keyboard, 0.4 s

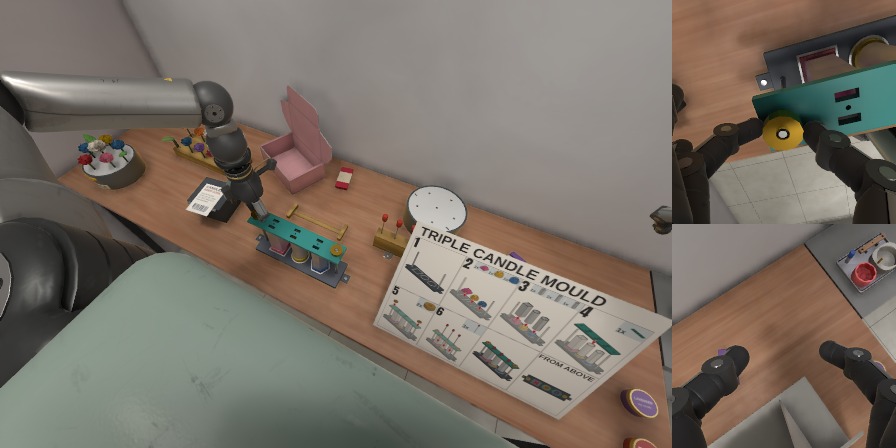R 593 399 227, 52 81 27, 52 -6 -85, 52, tips 0 -36 145, 23 103 129, 0 34 146, -23 103 129. L -215 593 434, 1 100 0, 69 -1 -73, 28, tips 0 23 144, 23 -78 145, 0 -23 146, -23 -79 145. Base. Head 29 56. Camera 1532, 0 83 55, 100 0 0

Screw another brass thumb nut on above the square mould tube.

L> z17 thumb 0 9 0 index 0 -15 -8 middle 0 -9 1 ring 0 -17 -10
